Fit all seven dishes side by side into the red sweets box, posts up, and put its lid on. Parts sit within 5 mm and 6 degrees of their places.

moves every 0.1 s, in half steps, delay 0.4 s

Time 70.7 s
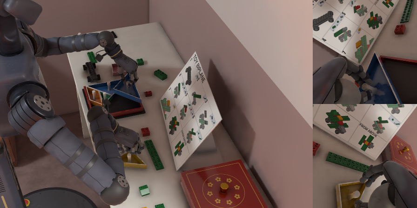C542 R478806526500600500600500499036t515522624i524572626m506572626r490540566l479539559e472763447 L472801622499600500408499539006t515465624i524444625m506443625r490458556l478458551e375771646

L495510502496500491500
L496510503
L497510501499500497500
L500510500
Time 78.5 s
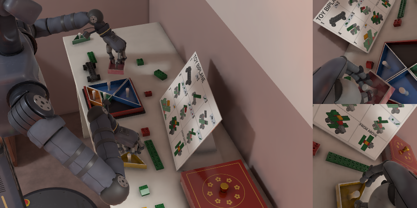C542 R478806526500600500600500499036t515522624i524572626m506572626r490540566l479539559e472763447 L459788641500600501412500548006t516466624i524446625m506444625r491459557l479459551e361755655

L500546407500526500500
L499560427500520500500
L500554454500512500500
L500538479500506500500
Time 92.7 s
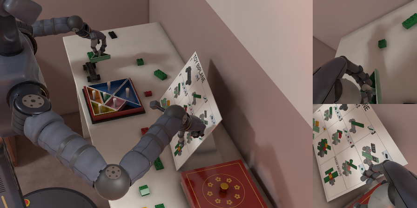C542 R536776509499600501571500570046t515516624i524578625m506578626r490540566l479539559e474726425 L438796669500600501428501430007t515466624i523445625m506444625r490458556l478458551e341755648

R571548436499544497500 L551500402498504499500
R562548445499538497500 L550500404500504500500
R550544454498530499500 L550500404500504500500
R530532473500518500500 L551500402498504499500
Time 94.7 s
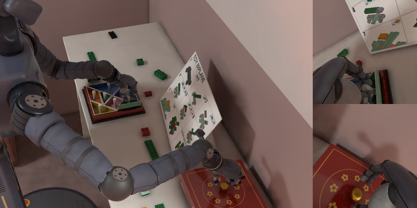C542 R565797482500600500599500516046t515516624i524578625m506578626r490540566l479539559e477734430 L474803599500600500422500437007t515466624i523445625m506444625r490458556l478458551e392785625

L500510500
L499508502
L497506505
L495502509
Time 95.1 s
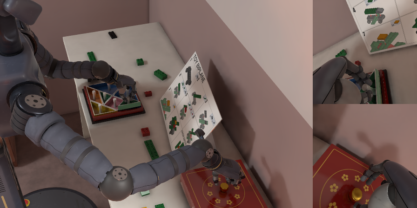C542 R564797482500600500599500516046t515516624i524578625m506578626r490540566l479539559e477734430 L474805600504600498421502439007t515466624i523445625m506444625r490457556l478458551e388785627

L496506507
L498510504
L500510500
L501510498
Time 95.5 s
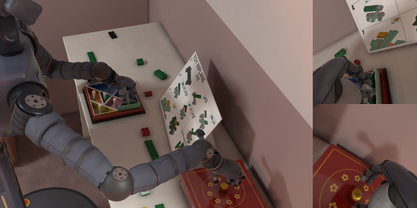C542 R565797482500600500599500516046t515516624i524578625m506578626r490540566l479539559e477734430 L473806601504600498421502439007t515466624i523445625m506444625r490457556l478458551e387785627

L501510498503500499500
L501510498504500500500
L502510496505500503500
L502510496
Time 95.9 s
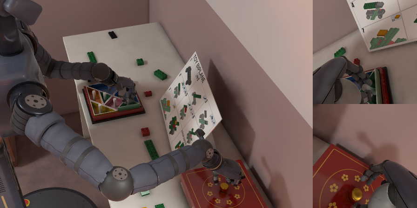C542 R565797482500600500599500516046t515516624i524578625m506578626r490540566l479539559e477734430 L473809601504600498421502439007t515466624i523445625m506444625r490457556l478458551e385786627

L501508498
L498506499
hold
hold
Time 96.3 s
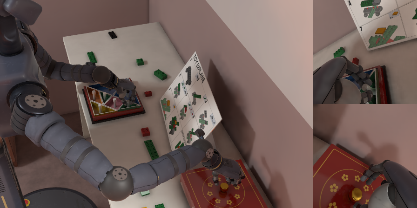C542 R565797482500600500599500516046t515516624i524578625m506578626r490540566l479539559e477734430 L474811600503600501421503439007t515466624i523445625m506444625r490457556l478458551e386786626

R499510502t500503500i500497500m500497500 Lt500491497i500504499
R497520501499500502500t500511500i500489500m500489500 L500500500t500496499i500502500m500503499
R497528501t500512500i500488500m500488500 Lt500501500i500499500m500499500
R499530502t500511500i500487500m500487500 Lt500502500i499498500m500498500
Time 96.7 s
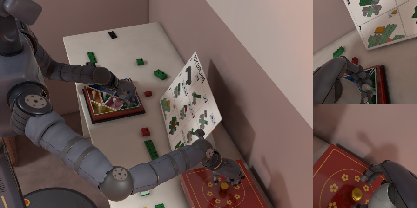C542 R565797482500600500599500516046t515516624i524578625m506578626r490540566l479539559e477734430 L474812600503600501421503439007t515466623i523445625m506443625r490457556l478458551e386786626

R499526502t500510500i500494500m500494500 L500498500t500503500i500497500m500497500
R500520500t500498500i499494500m500499500e503500504 L500494500t500504500i500496500m500496500
Rt501511497i499495498m500494497r500500499l500501499 L500486500t500510500i500487500m500487500r500502503l500501501
R500508500t503523492i498489496m500488494r500500497l500500498 L500480500t500518500i500484500m500482500r500503504l501503503
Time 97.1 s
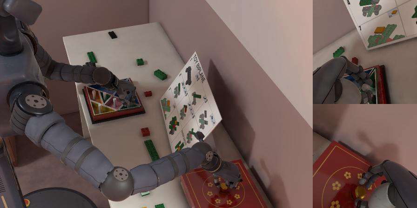C542 R564802482499600500599501516024t515527625i524566626m506566626r490540566l479539559e477736432 L474811600503600501421503439010t515467624i524443625m506442625r490457556l478458551e386786626

Rt504533487i497485494m499484493l501500497 L500472500t500514500i500483500m500484500r500502506l501502505
Rr500500497l501501497 L499466502i500489500l500501503
Ri497485495m499484494r500500497l501501497 L493462512r500500503l500500502
L486462526t501501501r500500502l500500502e495482527
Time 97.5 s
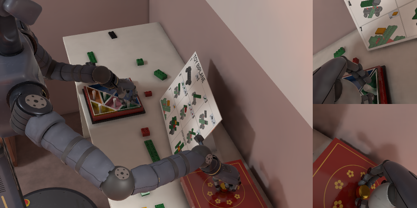C542 R564805483500600500599500516023t515526625i524563626m506565626r490540566l479539559e477736432 L474810600503600501421503439025t515474624i524435625m506434625r490458558l478459552e386786626

Rr500500497l500500498 L470462552r500500502
L455462574r500500502
Rr500501497l500500498 L447462585499500502500r500500502l501500502
L446462591r500500502
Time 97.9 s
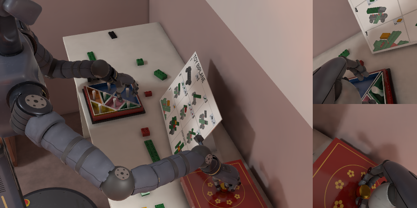C542 R564805483500600500599500516021t514528624i524563625m505564625r490540561l479540555e477736432 L472801603503600501421503439050t515486624i524421625m506421625r490460563l478461556e388784629

R499500497 L446462591501500503500
R499494497r500501498l500501499 L446462591l500500501
R501476498 L446462591499500502500e414418553
R500452500 L444462590499500502500e413412544
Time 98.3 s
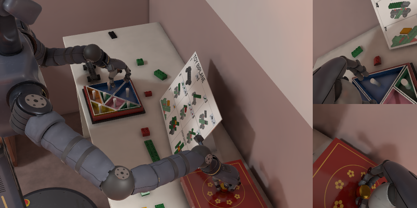C542 R564805483500600500599500516021t514528624i524563625m505564626r490541559l479540553e477736432 L463794618503600501421503439050t515486625i524421625m506421625r490460565l479461558e378778638

R501418503m500484493r500501499l500501499 L442460589e413420526
R499396502 L442460589e421444503
R500388500 L445462589e434478483
R500392500 L450466584501498503500e452502476
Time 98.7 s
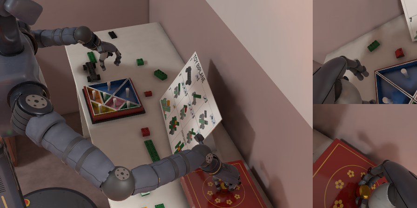C542 R564801482499600500599501516021t515528624i524564626m505565626r490542557l478541552e477734431 L449785641501600501421501439050t515486625i524421625m506421625r490460566l479461560e356759652

R500392500 L463476564e471508482
R499392502 L475484541e485506490
R499394502 L487492520
R500394500 L494498506500500500500
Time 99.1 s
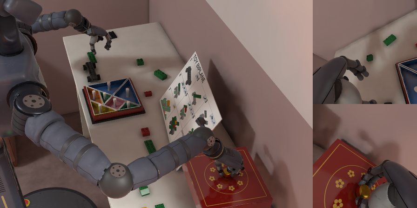C542 R564781482500600500599500516021t515528624i524564626m505564626r490543556l478542551e477728429 L439778657501600500421501439050t515486625i524421625m506421625r490460566l479461560e343752652

R500394500t502530488i498484494
R501392503 L500500500
R498392504
R493396505500498500500e511460517
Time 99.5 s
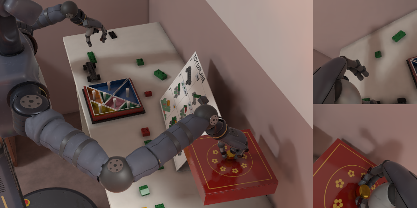C542 R564759482500600500599500516021t515528624i524564626m505564626r490543556l478542551e477721428 L435775665500600500421500439050t515486625i524421625m506421625r490460566l479461560e339753649

R484410512500494500500e505464512
R472430519500490500500e502468505
R456460531499486502500e498486499
R443484542499482502500e495498493
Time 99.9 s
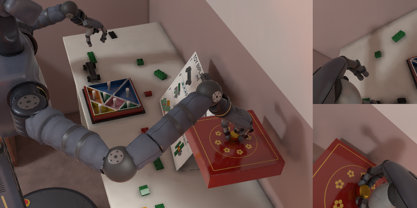C542 R564736483499600500599500516020t514528624i525563625m505565626r490543556l478542551e480714431 L435775665500600500421500439050t515486625i524421625m506421625r490460566l479461560e339753649

R435498549502478501500e492506486
R429496555502476501500e490502485
R427496558501476503500
R426498560501476503500
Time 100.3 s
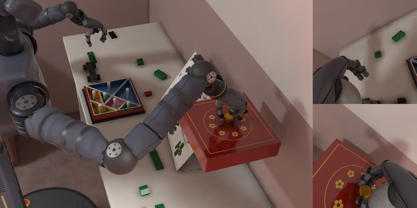C542 R557724488499600500597501524020t514528624i525563625m505565626r490543556l478542551e480708432 L435775665500600500421500439050t515486625i524421625m506421625r490460566l479461560e339753649

R428496561502474501500m501483492
R430498562502474501500
R432496563503474504500
R431498565503476504500
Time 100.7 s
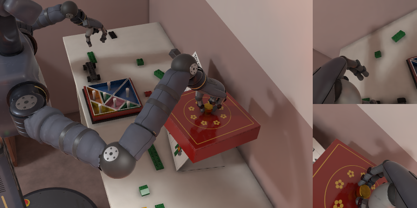C542 R540724502498600500590502543020t514528624i525563625m505565626r490543556l478542551e479709430 L435775665500600500421500439050t515486625i524421625m506421625r490460566l479461560e339753649

R432504566502476501500
R436514568502474501500e514500521
R436528568502474501500e514504521
R436538568502476501500e516514525
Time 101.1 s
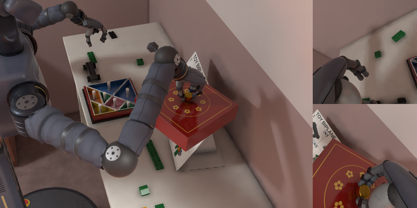C542 R527724514497600501582502558021t514528624i525562625m507565626r490543556l478542551e480709431 L435775665500600500421500439050t515486625i524421625m506421625r490460566l479461560e339753649

R438546569503476504500e518516530
R441546571503474504500
R441546571502474501500t505531488
R442546573503476499500
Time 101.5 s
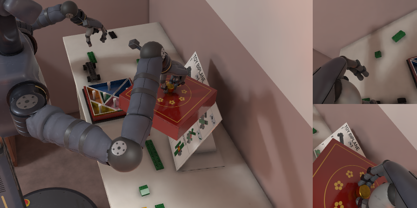C542 R511730530497600501568501574021t514528624i525562625m507565626r490543556l478542551e484711438 L435775665500600500421500439050t515486625i524421625m506421625r490460566l479461560e339753649

R442548573504476502500
R444548574504476502500
R446546575502474501500
R447546576502474501500
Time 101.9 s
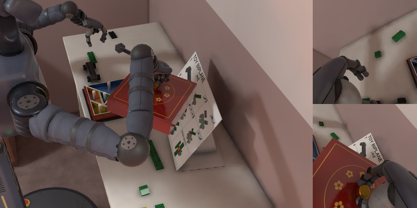C542 R498741546495600502553501585021t514528624i525563625m507565626r490543556l478542551e488715447 L435775665500600500421500439050t515486625i524421625m506421625r490460566l479461560e339753649

R449546577504476500500e512524566
R449546577504476500500
R451546578504476502500
R453548579504476502500
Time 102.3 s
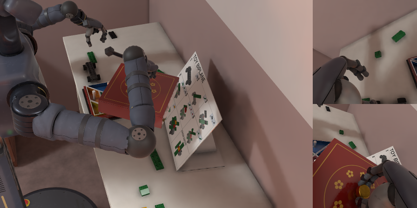C542 R487752562493600502535501594021t515528624i525563625m507565626r490543556l478542551e492722461 L435775665500600500421500439050t515486625i524421625m506421625r490460566l479461560e339753649

R454548580504476500500
R456546581503476499500
R456546581503474499500
R458546582504474500500
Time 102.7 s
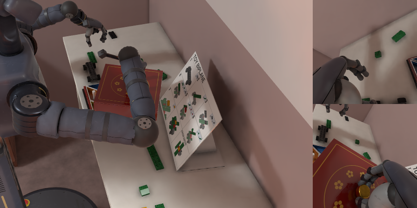C542 R476763580492600503518499598021t515528624i525563625m507565626r490543556l478542551e493728477 L435775665500600500421500439050t515486625i524421625m506421625r490460566l479461560e339753649

R461546581504476500500e477526576
R463546576504478500500e473522574
R469546565504480500500e473522563
R476546553504484502500
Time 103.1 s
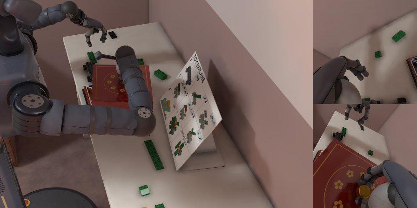C542 R467774598492600503499497600021t515528624i525563625m507565626r490543556l478542551e490735494 L435775665500600500421500439050t515486625i524421625m506421625r490460566l479461560e339753649

R485544535502490501500t505531488
R491542520502494501500
R498530508
R499516502
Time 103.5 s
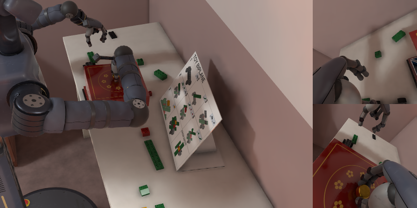C542 R460785613490599504484495598021t515528624i525563625m507565626r490543556l478542551e485740509 L435775665500600500421500439050t515486625i524421625m506421625r490460566l479461560e339753649

R501504498
R499500497501500498500
hold
hold
